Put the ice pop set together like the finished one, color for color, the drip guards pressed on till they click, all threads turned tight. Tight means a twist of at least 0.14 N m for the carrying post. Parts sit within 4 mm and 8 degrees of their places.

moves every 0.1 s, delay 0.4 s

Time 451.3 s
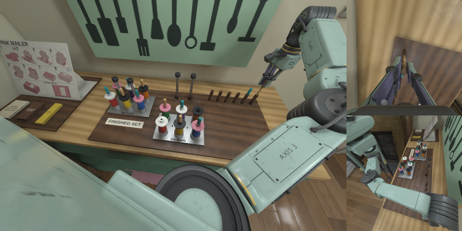C552 R617584370500600500509500400011e585549289 E526552

R453490480
R449498478
R447500477
R447501478
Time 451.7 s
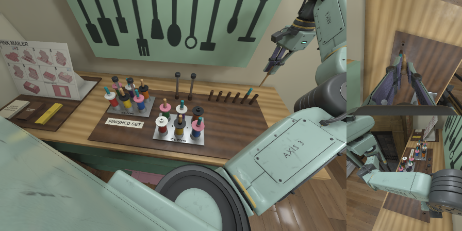C552 R608566366501600500509500400011e581540288 E526552

R446502478
R447502478
R447502478
R447502478
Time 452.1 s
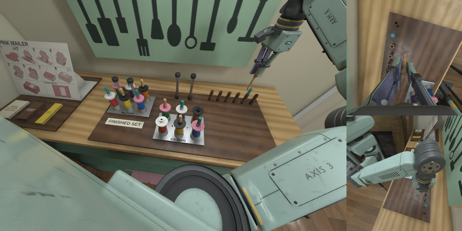C552 R587564358502600501509500400011e587537275 E526552

R446502478
R448501478
R447502478
R447503479
